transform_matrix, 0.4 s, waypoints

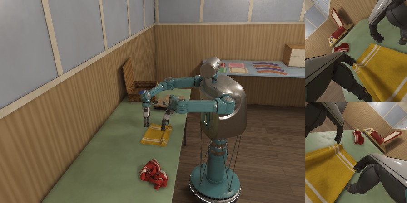R 601 -46 91, -3 1 -100, 24 97 1, 50, tips 15 14 124, 21 79 125, 4 79 125. L 462 12 91, 5 -2 -100, -53 -85 -1, 96, tips 15 12 123, 21 -106 124, 4 -106 126. Base. Camera 701 1531 1040, -8 -90 -43, -99 11 -3
right matrix: -0.971 0.236 -0.032 0.601 0.236 0.972 0.015 -0.046 0.035 0.007 -0.999 0.091; gripper: 0.050; thumb: 0.015 0.014 0.124; index: 0.021 0.079 0.125; middle: 0.004 0.079 0.125
left matrix: 0.850 -0.525 0.046 0.462 -0.525 -0.851 -0.017 0.012 0.048 -0.010 -0.999 0.091; gripper: 0.096; thumb: 0.015 0.012 0.123; index: 0.021 -0.106 0.124; middle: 0.004 -0.106 0.126
base: 0.000 0.000 0.000

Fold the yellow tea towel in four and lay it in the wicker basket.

right matrix: -0.972 0.235 -0.027 0.601 0.234 0.972 0.012 -0.046 0.029 0.005 -1.000 0.085; gripper: 0.052; thumb: 0.015 0.013 0.124; middle: 0.004 0.080 0.125
left matrix: 0.848 -0.528 0.045 0.462 -0.528 -0.849 -0.018 0.014 0.048 -0.009 -0.999 0.085; gripper: 0.077; thumb: 0.015 -0.002 0.124; index: 0.021 -0.092 0.125; middle: 0.004 -0.093 0.125
